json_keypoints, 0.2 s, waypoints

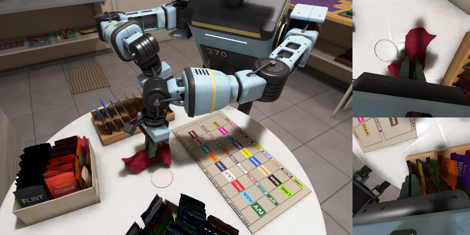R 457 -117 95, -24 12 -96, 84 -47 -26, 4. L 664 -29 45, 16 -8 -98, -44 -90 0, 11. Base. Camera 991 267 570, -64 -39 -66, -52 85 0
{"right": {"points": [485.7, -131.5, 210.8, 447.5, -111.7, 98.1, 467.4, -122.7, 91.9]}, "left": {"points": [644.9, -19.2, 162.7, 656.8, -42.8, 44.6, 670.5, -14.4, 44.6]}, "base": [0.0, 0.0, 0.000]}

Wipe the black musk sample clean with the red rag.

{"right": {"points": [486.6, -133.4, 210.2, 448.6, -112.0, 97.8, 467.7, -122.5, 91.7]}, "left": {"points": [645.3, -19.2, 206.9, 657.8, -40.9, 88.7, 669.9, -16.0, 88.7]}, "base": [0.2, 0.1, 0.000]}
